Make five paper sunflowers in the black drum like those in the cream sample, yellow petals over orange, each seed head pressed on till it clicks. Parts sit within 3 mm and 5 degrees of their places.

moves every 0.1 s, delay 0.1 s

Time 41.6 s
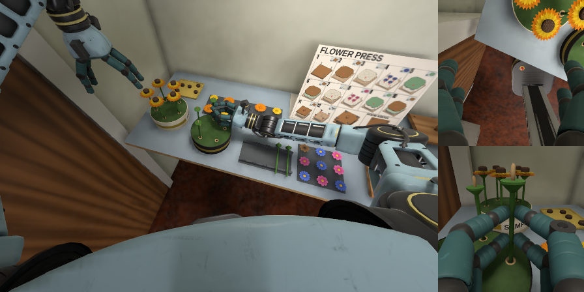C559 R497614356407499536536497593001t519492631i519510632m481509632r481491632e603580293 L427572343500600500599500515112t519566631i519434631m481434631r481566631e397549280

R500510499
hold
hold
hold
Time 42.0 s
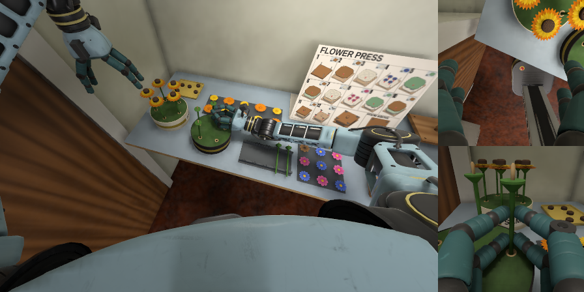C559 R497617356407499537537497593001t519492631i519510632m481509632r481491632e602582293 L427572343500600500599500515112t519566631i519434631m481434631r481566631e397549280

Rt500499500i500498499m500499499r500501499
R501501499t500499500i500499500m500499500r500501500
R505500497i500501500m500501500r500499500
R510499495t500498500i500503500m500503500r500497500
R517497492499500499500t500496500i500505500m500505500r500495500
R524496490498502497500t500491500i500508499m500508499r500492499
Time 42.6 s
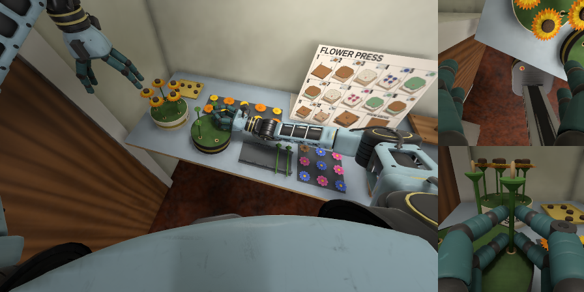C559 R499618356407500537537498593005t519491631i519512632m481511632r481490632e603582293 L427572343500600500599500515112t519566631i519434631m481434631r481566631e397549280

R526496489494505493500t500493500i500505499m500506499r500494499
R526495490491508489500t500496500m500503499
R524495491488510485500r500499500
R523495491487512483500
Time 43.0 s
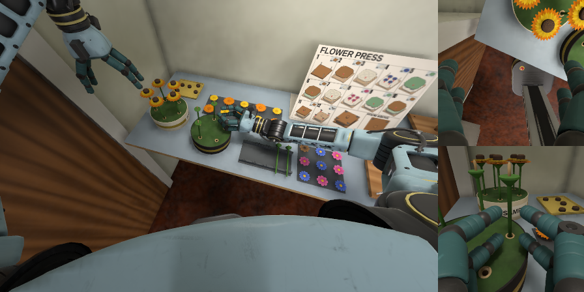C559 R506617353409507541541500591019t519483631i519518631m481517631r481483631e610577288 L427572343500600500599500515112t519566631i519434631m481434631r481566631e397549280

R522496491486512482500i500499500
R521496491486512482500
R521496491486512482500
R521496491486513482500
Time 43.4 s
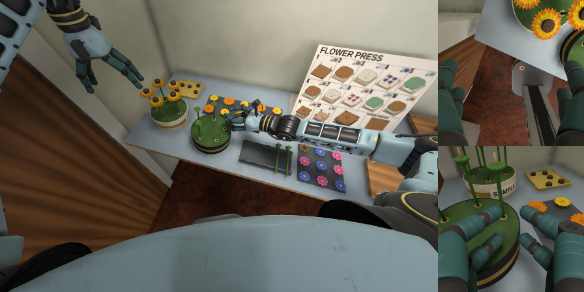C559 R514616351419531549553504585018t519483631i519517631m481517631r481483631e616573281 L427572343500600500599500515112t519566631i519434631m481434631r481566631e397549280

R522496492486513482500
R522495492486514482500
R522495493486514482500
R521496493486513482500
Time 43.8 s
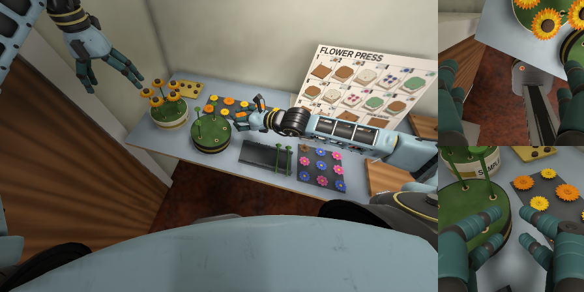C559 R521616349434553553565505575018t519483631i519517631m481517631r481483631e619571277 L427572343500600500599500515112t519566631i519434631m481434631r481566631e397549280

R521496492485513482500
R521497491485514483500e496494512
R522498487485516487500
R522500483486518490500
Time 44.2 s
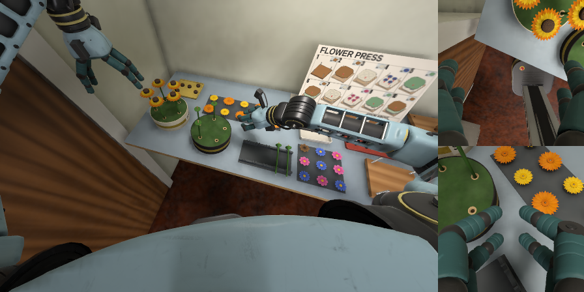C559 R529615347454572552577502564018t519483631i519517631m481517631r481483631e619569279 L427572343500600500599500515112t519566631i519434631m481434631r481566631e397549280

R524502479486521493500
R524503477486522495500
R525504476486523497500
R525505475487523497500
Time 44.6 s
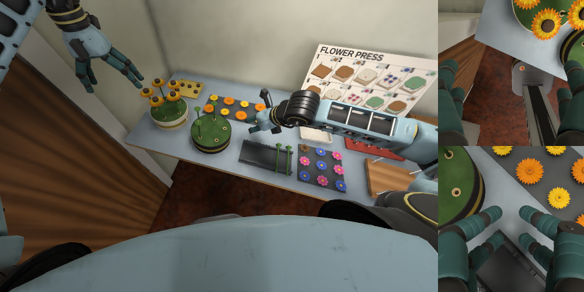C559 R537615341472583547589503546018t519483631i519517631m481517631r481483631e619567279 L427572343500600500599500515112t519566631i519434631m481434631r481566631e397549280

R524505475487523498500
R525505475487523497500
R524504475486523498500
R525504476486523497500
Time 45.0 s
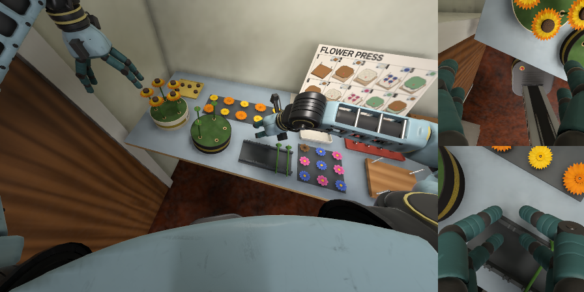C559 R545617333485590541597506522018t519483631i519517631m481517631r481483631e621565276 L427572343500600500599500515112t519566631i519434631m481434631r481566631e397549280

R524505475486523498500
R524505475486523497500
R525505475486523498500
R524505477487522498500
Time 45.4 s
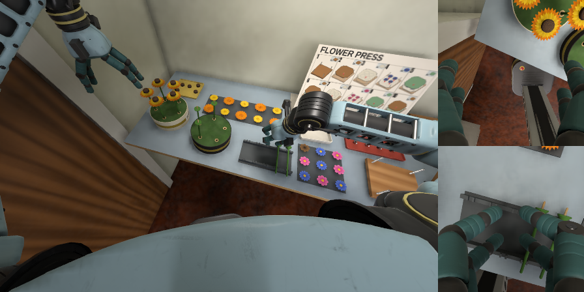C559 R553618325497596529600505496018t519483631i519517631m481517631r481483631e623562274 L427572343500600500599500515112t519566631i519434631m481434631r481566631e397549280

R520504480489519498500
R514503485491514498500
R509501491494509499500
hold
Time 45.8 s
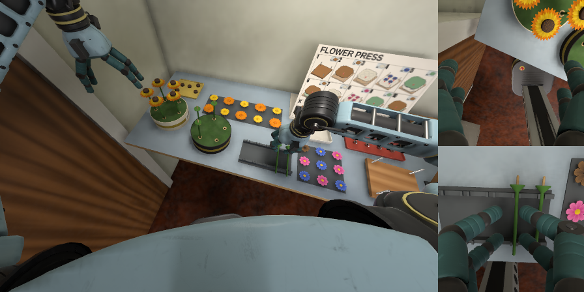C559 R560620319504598517597501474018t519483631i519517631m481517631r481483631e624560271 L427572343500600500599500515112t519566631i519434631m481434631r481566631e397549280

hold
hold
hold
R500509499497500501500
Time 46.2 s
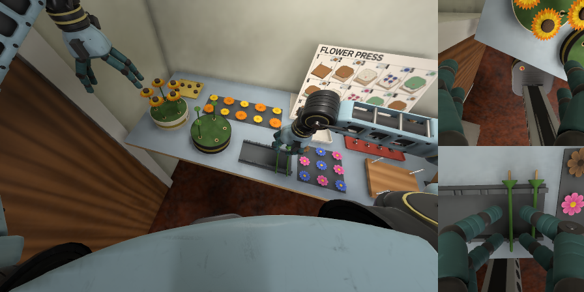C559 R561620318505599514596500470018t519483631i519517631m481517631r481483631e624560271 L427572343500600500599500515112t519566631i519434631m481434631r481566631e397549280

R500519499493499502500
R500527499490499503500
R500530500490499503500
R500529499492500503500
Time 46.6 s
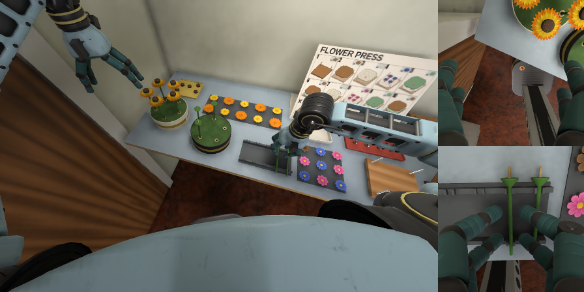C559 R561626318503600506596499471018t519483631i519517631m481517631r481483631e624562272 L427572343500600500599500515112t519566631i519434631m481434631r481566631e397549280

R500525499495500502500
R500519499
R500513499
R500507499
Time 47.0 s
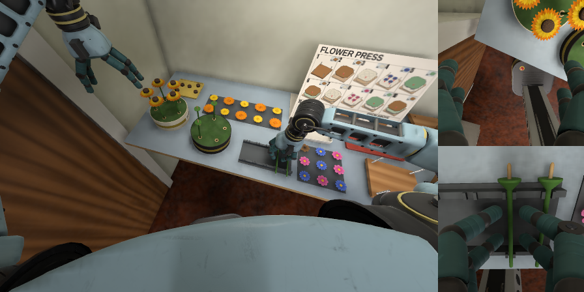C559 R561634318500600500596500471018t519483631i519517631m481517631r481483631e622565273 L427572343500600500599500515112t519566631i519434631m481434631r481566631e397549280

hold
hold
hold
Rt500506501i500497501m500497501r500503501
hold
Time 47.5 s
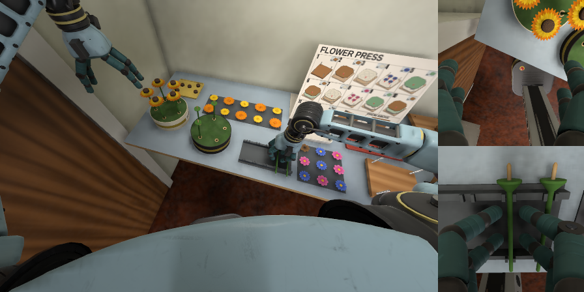C559 R561635318500600500596500471017t519483631i519517631m481517631r481483631e622566273 L427572343500600500599500515112t519566631i519434631m481434631r481566631e397549280

Rt500507500
Rt500505499i500495500m500496500r500504500
Ri500495499m500495500r500505499
Rt500505498i500494499m500495499r500505499
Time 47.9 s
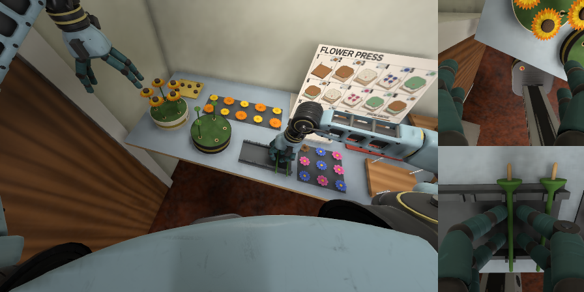C559 R561635318500600500596500471007t519490632i519513632m481513632r481487632e622566273 L427572343500600500599500515112t519566631i519434631m481434631r481566631e397549280

Rt500507497m500495499r500505499
Rt500508497
Rt499509497i500497499
Rt499509497i500495498m500496499r500505499
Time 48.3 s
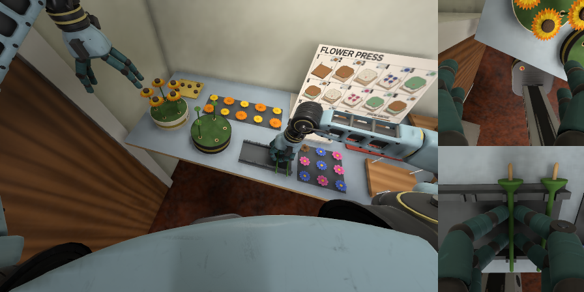C559 R561635318500600500596500472002t519491631i519510632m481510632r481490632e622566273 L427572343500600500599500515112t519566631i519434631m481434631r481566631e397549280

Rt499509496i500494497m500494498r500506498
Rt500509496i500493497r500506498
Ri500492497r500506498
Rt501508496i500493497m500493498r500506497
hold
R501496498
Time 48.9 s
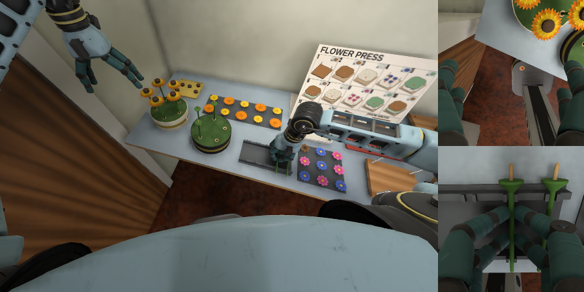C559 R561635318500600500596500472001t519492631i519510631m481510632r481492631e622566273 L427572343500600500599500515112t519566631i519434631m481434631r481566631e397549280

R500492499
R498485501501499500500
R495478503502497500500
R486473509505491500500
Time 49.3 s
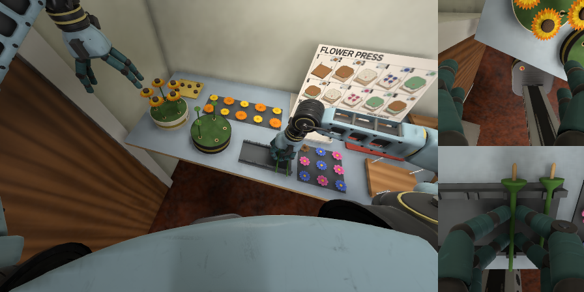C559 R561633318500600501596500472001t519494630i519511632m481510632r481492631e622565273 L427572343500600500599500515112t519566631i519434631m481434631r481566631e397549280

R477470516508486500500
R469469522510482500500
R464469525512480500500e484507528
R462469526513478500500e482507529
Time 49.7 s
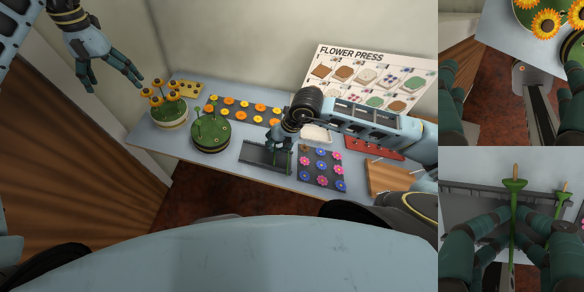C559 R554623323500600509599502487001t519494630i519511632m481510632r481492631e620566278 L427572343500600500599500515112t519566631i519434631m481434631r481566631e397549280

R462468527514477501500
R462468527514477501500
R462469526514478501500
R464472523514478502500
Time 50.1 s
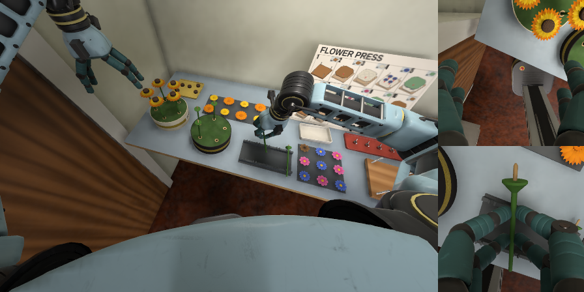C559 R542614333495597523599502512001t519494630i519511632m481510632r481492631e614568287 L427572343500600500599500515112t519566631i519434631m481434631r481566631e397549280

R467476519515479504500
R472483511515481508500
R477489503515483511500
R480494496515484514500
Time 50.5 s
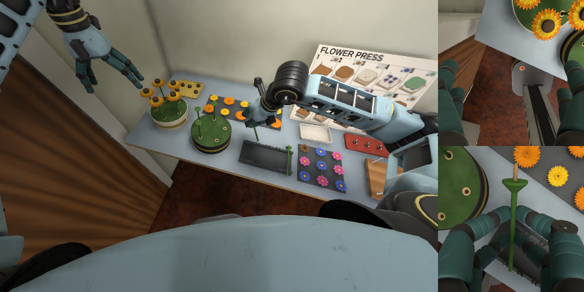C559 R531606339484592535594503534001t519494630i519511632m481510632r481492631e610569292 L427572343500600500599500515112t519566631i519434631m481434631r481566631e397549280

R483497493515484516500
R483499492515485517500
R484500491515485517500
R484500491515485517500
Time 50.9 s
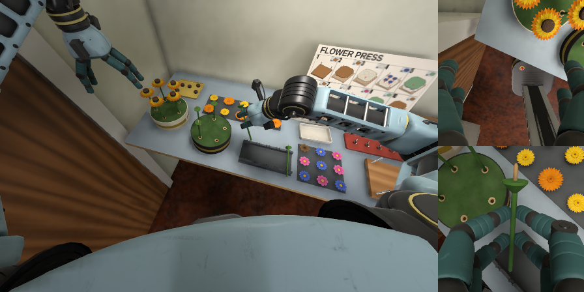C559 R525605338463581545585511551001t519494630i519511632m481510632r481492631e615569285 L427572343500600500599500515112t519566631i519434631m481434631r481566631e397549280

R484500491515484517500
R484500491515484517500
R483500491515485517500
R483500491515485517500
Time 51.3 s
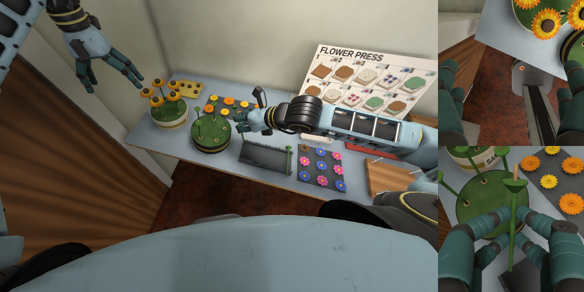C559 R519605336442565549573515567001t519494630i519511632m481510632r481492631e620567278 L427572343500600500599500515112t519566631i519434631m481434631r481566631e397549280

R483500492514485517500
R484501492514484517500
R484501492515485516500
R484501492515485516500
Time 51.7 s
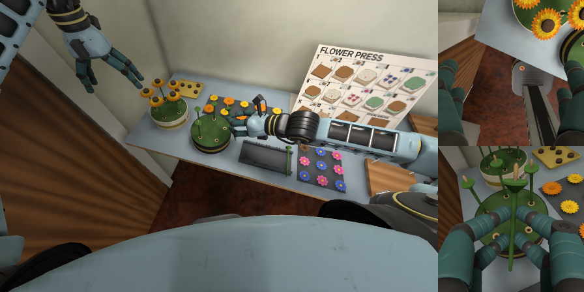C559 R513605333424545546558516580001t519494630i519511632m481510632r481492631e622567274 L427572343500600500599500515112t519566631i519434631m481434631r481566631e397549280

R483500492515485517500
R483500493515485517500
R483500494515485517500
R483501494514485516500
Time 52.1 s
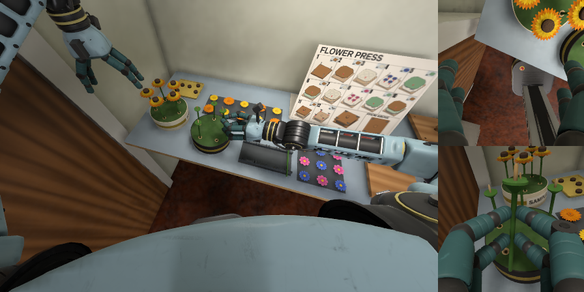C559 R507604331410523538541511591001t519494630i519511632m481510632r481492631e621569275 L427572343500600500599500515112t519566631i519434631m481434631r481566631e397549280

R483501493513486514500
R486501493511488511500
R490500494508491508500
R494500496505495505500
